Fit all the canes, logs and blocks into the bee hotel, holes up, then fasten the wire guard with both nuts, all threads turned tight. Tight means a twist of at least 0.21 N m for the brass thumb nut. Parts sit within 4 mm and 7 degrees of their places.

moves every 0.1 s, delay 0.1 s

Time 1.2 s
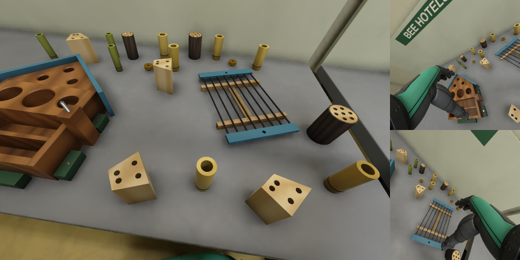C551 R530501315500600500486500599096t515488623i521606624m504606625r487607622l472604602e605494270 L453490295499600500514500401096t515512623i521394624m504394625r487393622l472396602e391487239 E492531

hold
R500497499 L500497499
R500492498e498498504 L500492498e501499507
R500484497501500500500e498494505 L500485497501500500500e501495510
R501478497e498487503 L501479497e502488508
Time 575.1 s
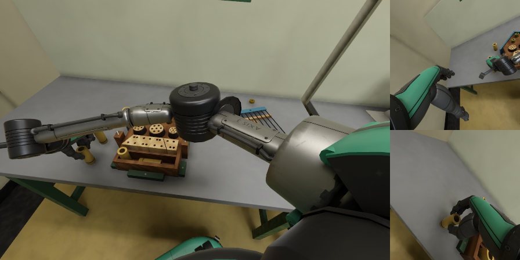C548 R413608324502600502476498597023t516528624i524566625m506566625r490543556l478541551e502549311 L384525275500600500531500405096t515512623i521394624m504394625r487393622l472396602e381525182 E472543

Rt501509498
Rm500497499
Rt501508498i499495498
Rt501506499i499497499m500498499
Rt500502500i500499500m500499500
Rt500499500i500500501m500501500
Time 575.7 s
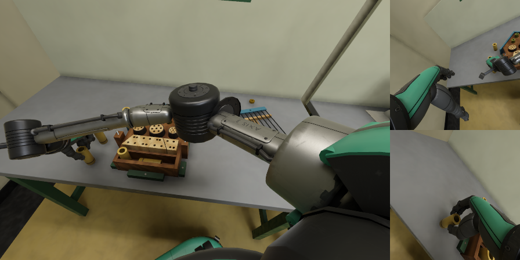C548 R413608324502600502477498597023t516528624i524566625m506566625r490543556l478541551e502549311 L384525275500600500531500405096t515512623i521394624m504394625r487393622l472396602e381525182 E472543

Rt500499500i500501500
Rt500498500i500502500m500502500
Rt500498500i500503500m500503500
Rt500495500i500506500m500506500r500499501l500499501
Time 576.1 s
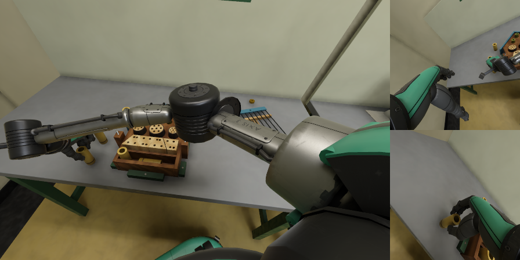C548 R413609324502600502477498597027t515526624i524568626m506568626r490543556l478541551e502549311 L384525275500600500531500405096t515512623i521394624m504394625r487393622l472396602e381525182 E472543

Rt500490500i500510500m500511500r500498504l501498503
Rt500490500i500510500m500510500r500499503l500498505
Rr500499507
Rt500496500l500500502
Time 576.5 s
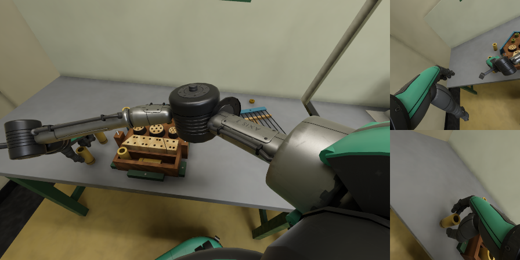C548 R413609324502600502477498597045t515517624i524577626m506578626r490541559l479539554e502549311 L384525275500600500531500405096t515512623i521394624m504394625r487393622l472396602e381525182 E472543

Rl501500502
Rr500500502
Rr500500502l500500502
Rl500500502
hold
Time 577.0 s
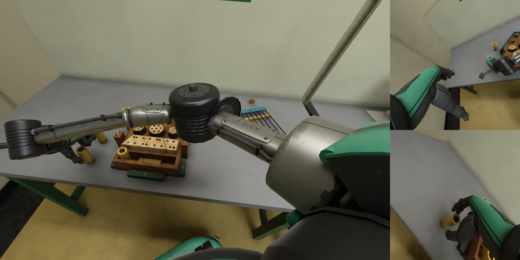C548 R413609324502600502477498597052t515513624i524580626m506580626r490540566l479539558e502549311 L384525275500600500531500405096t515512623i521394624m504394625r487393622l472396602e381525182 E472543

hold
R500492499l500500501
R500483499
R500468499
R500458499
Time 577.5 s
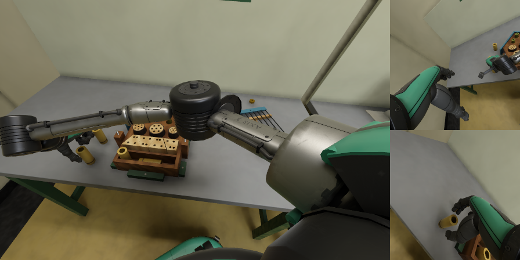C548 R413604324502600502477498597052t515513624i524580626m506580626r490540566l478539560e502548311 L384525275500600500531500405096t515512623i521394624m504394625r487393622l472396602e381525182 E472543

R500456500499499501500
R500462500498499502500e503482506
R500473500498500501500
R500482500
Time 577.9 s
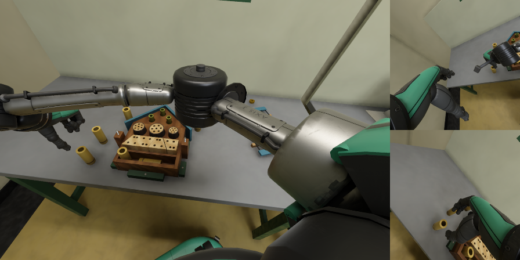C548 R412588324500600501476499597052t515513624i524580626m506580626r490540566l478539560e503541314 L384525275500600500531500405096t515512623i521394624m504394625r487393622l472396602e381525182 E472543

R500492500
hold
hold
hold
R501506500500500501500t500501500i499499500m500499500
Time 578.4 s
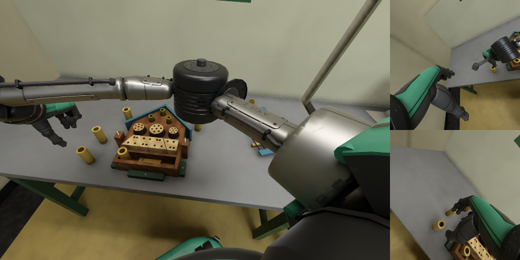C548 R412585324501600500476500597052t515513624i524580626m506580626r490540566l478539560e503539314 L384525275500600500531500405096t515512623i521394624m504394625r487393622l472396602e381525182 E472543

R501514501t500506499i499497499m500497499r500500499l500500499
R501524502t500502500m500497500r499500500l501500500
R500527502t500502500
R500523500t500505500i500497500m500497500r500500499l500500499
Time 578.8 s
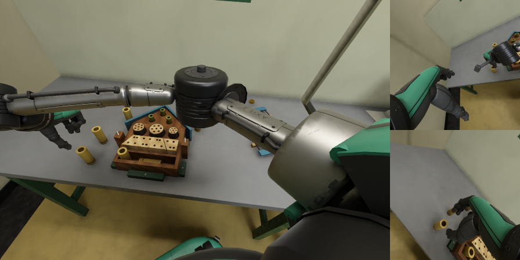C548 R412592324500600500476500597046t515517624i523577625m506578625r490540566l479539559e503542314 L384525275500600500531500405096t515512623i521394624m504394625r487393622l472396602e381525182 E472543

R500514500t500501500i500500501m500499500r501500500l500501500
R501506500t500505499i500498500m500497499r500500499l500500499
R501503500t500498500i501500500m500501500r500500501l500500501
Rm500501500
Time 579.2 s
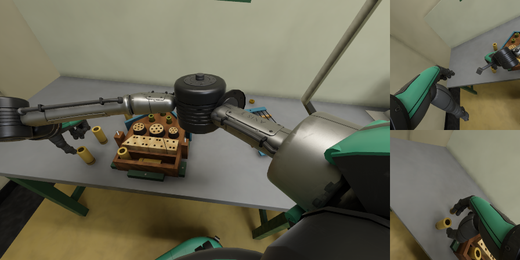C548 R413597324500600500476500597040t515520624i523576625m506575625r490540566l479539559e504545313 L384525275500600500531500405096t515512623i521394624m504394625r487393622l472396602e381525182 E472543

Ri500501500
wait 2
R499505500499499500500t500502500i500499500m500499500
R499511500t500507500i500497500m500497500r500500498l501500499
R499516500t500504500i500496500m500496500r500500499l501500500e500504499
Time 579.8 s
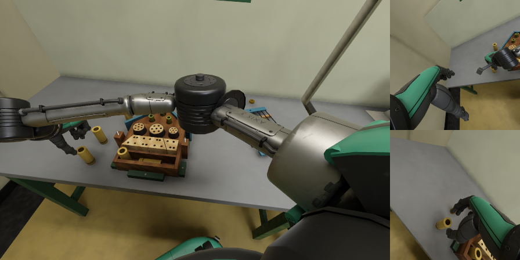C548 R412598324500600500476500597043t515518624i524576625m506576625r490540566l478539560e504546313 L384525275500600500531500405096t515512623i521394624m504394625r487393622l472396602e381525182 E472543

R500517499t500504500i500498500m500498500l500500499
R500514499t499500500i500499500m500498500r500500501l500500501
R500509499t500501500m500499500
R500504500t500506499i500497500m500496499r500500499l500500499
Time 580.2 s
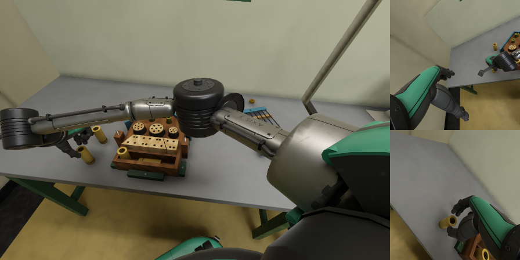C548 R412604324500600499475501597035t515523624i524573625m506573625r490540566l479539559e503547312 L384525275500600500531500405096t515512623i521394624m504394625r487393622l472396602e381525182 E472543

Rt500499500i500501500m500499500r499500500l501500500
Rt500505500i500498500m500497500r500500499l500500499
Rt500499501m500499501r500500501l500500501
Rt500503500i500496500m500496500
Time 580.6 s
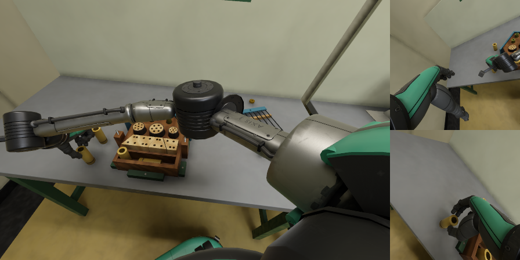C548 R412605324500600499475501597032t515525624i524572625m506570625r490540566l479539559e503548312 L384525275500600500531500405096t515512623i521394624m504394625r487393622l472396602e381525182 E472543

Rt500502500i500496500m500496500
Ri500496500
Ri500500499m500499500
Rt500507498i500499499m500497498r500500498l500500498
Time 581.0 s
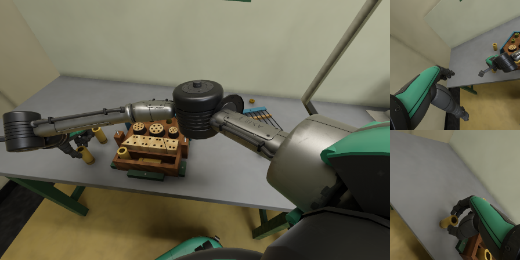C548 R412605324500600499475501597026t515527624i524567625m506567625r490540566l478539560e503548312 L384525275500600500531500405096t515512623i521394624m504394625r487393622l472396602e381525182 E472543

Rt501512497i499497499m500495498r500500497l501500497
hold
Rt500511497i499495499m500494498r500500497l501501497
Rr500500497
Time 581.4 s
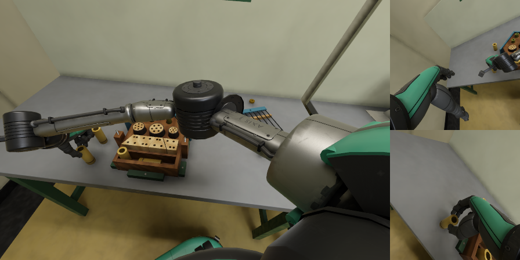C548 R412605324500600499475501597024t516529624i523568625m506567625r490540564l479539557e503548312 L384525275500600500531500405096t515512623i521394624m504394625r487393622l472396602e381525182 E472543

Rm499493498l501500498
Rr500500497l500500498
hold
Ri500495499r500501497l500500498
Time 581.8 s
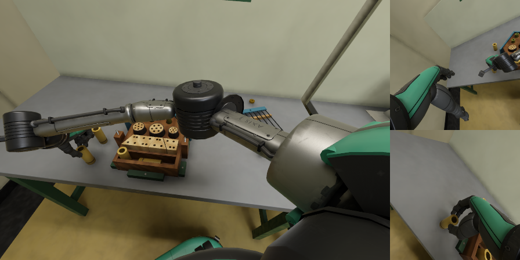C548 R412605324500600499475501597023t515529624i523567625m506567625r490540561l479540555e503548312 L384525275500600500531500405096t515512623i521394624m504394625r487393622l472396602e381525182 E472543

hold
Rr500501498l500501498
hold
R500499500t500511497i499495499r499501498
